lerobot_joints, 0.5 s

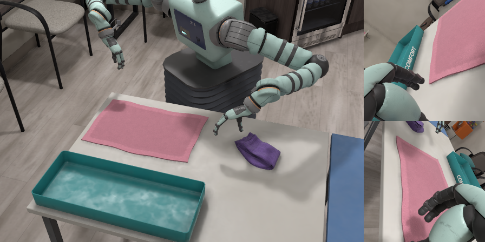R joints 73 70 -52 124 120 -70 2, 418 -110 143, -1 0 -100, 9 100 0, 41, tips 12 13 105, 18 66 105, 3 66 105. L joints -43 54 52 131 112 -63 -9, 298 445 95, 15 -6 -99, -92 37 -17, 81, tips 13 10 103, 18 -89 104, 4 -90 105. Torso joints 171. Base. Camera 1096 1226 1072, -46 -61 -64, -80 61 0
{"right_j1.pos": 73.5, "right_j2.pos": 70.5, "right_j3.pos": -51.8, "right_j4.pos": 124.5, "right_j5.pos": 120.2, "right_j6.pos": -70.2, "right_j7.pos": 1.9, "right_grip.pos": 51, "right_thumb_x.pos": 12.5, "right_thumb_y.pos": 12.5, "right_thumb_z.pos": 104.6, "right_index_x.pos": 18.0, "right_index_y.pos": 65.9, "right_index_z.pos": 105.0, "right_middle_x.pos": 3.5, "right_middle_y.pos": 65.9, "right_middle_z.pos": 105.4, "left_j1.pos": -42.8, "left_j2.pos": 53.6, "left_j3.pos": 51.6, "left_j4.pos": 131.4, "left_j5.pos": 111.8, "left_j6.pos": -63.1, "left_j7.pos": -8.6, "left_grip.pos": 100, "left_thumb_x.pos": 12.8, "left_thumb_y.pos": 10.4, "left_thumb_z.pos": 103.1, "left_index_x.pos": 17.9, "left_index_y.pos": -89.2, "left_index_z.pos": 104.2, "left_middle_x.pos": 3.6, "left_middle_y.pos": -89.5, "left_middle_z.pos": 105.5, "t1.pos": 170.7, "forward.pos": 0.0, "left.pos": 0.0, "turn_left.pos": 0.0}

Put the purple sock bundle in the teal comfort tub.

{"right_j1.pos": 73.5, "right_j2.pos": 70.4, "right_j3.pos": -51.9, "right_j4.pos": 124.4, "right_j5.pos": 120.2, "right_j6.pos": -70.2, "right_j7.pos": 1.9, "right_grip.pos": 51, "right_thumb_x.pos": 12.5, "right_thumb_y.pos": 12.2, "right_thumb_z.pos": 104.8, "right_index_x.pos": 18.1, "right_index_y.pos": 66.0, "right_index_z.pos": 105.0, "right_middle_x.pos": 3.5, "right_middle_y.pos": 66.1, "right_middle_z.pos": 105.4, "left_j1.pos": -50.3, "left_j2.pos": 47.2, "left_j3.pos": 57.7, "left_j4.pos": 128.5, "left_j5.pos": 106.1, "left_j6.pos": -67.4, "left_j7.pos": 1.9, "left_grip.pos": 100, "left_thumb_x.pos": 12.8, "left_thumb_y.pos": 9.9, "left_thumb_z.pos": 103.7, "left_index_x.pos": 17.8, "left_index_y.pos": -88.7, "left_index_z.pos": 104.7, "left_middle_x.pos": 3.7, "left_middle_y.pos": -89.7, "left_middle_z.pos": 105.4, "t1.pos": 170.3, "forward.pos": 0.0, "left.pos": -0.2, "turn_left.pos": 0.0}
